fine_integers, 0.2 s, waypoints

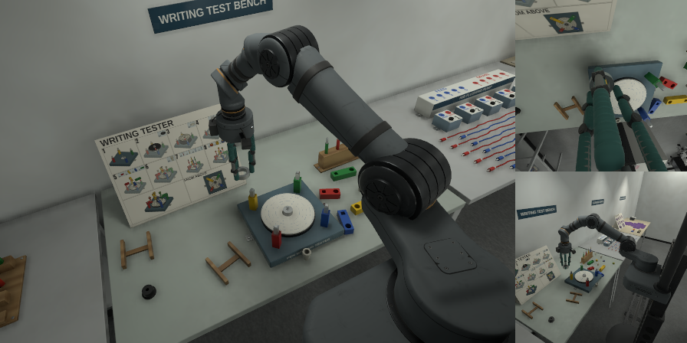R 668 77 161, 1 0 -100, 63 -78 1, 47. Base. Camera -23 296 786, 70 -27 -66, -42 -90 -7
66824,7716,16098,29591,10435,120,4710,0,0,0

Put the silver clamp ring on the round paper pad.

62245,4778,16263,29628,10438,-20,4347,4,-9,0
